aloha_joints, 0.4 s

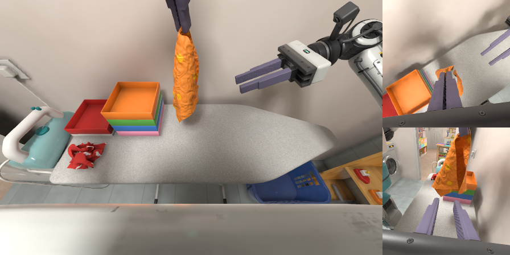R joints 54 54 -36 94 -49 81 121, 453 -144 1118, -8 92 -38, 100 8 -3, 33. L joints 134 19 -94 86 -65 87 -136, 468 17 1252, 34 -15 -93, -41 -91 0, 2. Torso joints 384. Base. Head 0 55. Camera 142 0 1343, 57 0 -82, 0 -100 0
[2.330, 0.337, -1.643, 1.507, -1.132, 1.517, -2.367, 0.02, 0.934, 0.942, -0.632, 1.633, -0.863, 1.421, 2.114, 0.26, 0.384, 0.000, 0.000, 0.000, 0.001, 0.959]

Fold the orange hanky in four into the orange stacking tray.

[2.313, 0.351, -1.622, 1.515, -1.106, 1.493, -2.511, 0.00, 0.994, 0.880, -0.660, 1.527, -0.849, 1.530, 2.089, 0.26, 0.385, 0.000, 0.000, 0.000, -0.001, 0.958]
